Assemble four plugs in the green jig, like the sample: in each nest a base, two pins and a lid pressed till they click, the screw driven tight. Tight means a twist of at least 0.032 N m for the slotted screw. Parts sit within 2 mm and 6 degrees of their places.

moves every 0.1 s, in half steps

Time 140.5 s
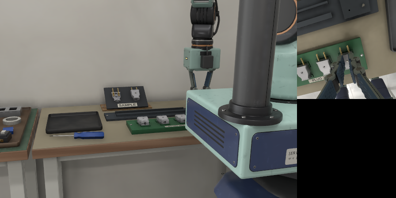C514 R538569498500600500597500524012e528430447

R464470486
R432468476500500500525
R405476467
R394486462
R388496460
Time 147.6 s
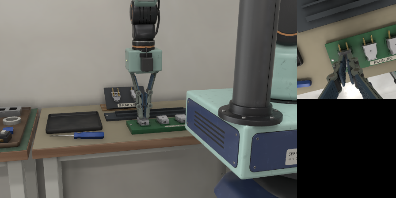C514 R495570485500600503597499524006e510432430

R500510500
hold
hold
R500508500
R501508498501498498500
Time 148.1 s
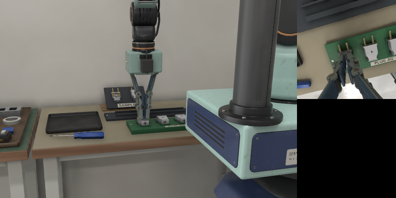C514 R495571485500600503597499525005e510433430

R501510498
R501512498
hold
R500512500
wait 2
R500508500
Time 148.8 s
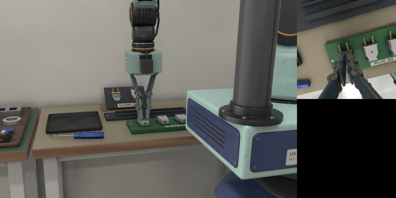C514 R495571485500600503597499525005e509433430

R500504500
R500500500
R500494500500500500500
R500484500
R505478503
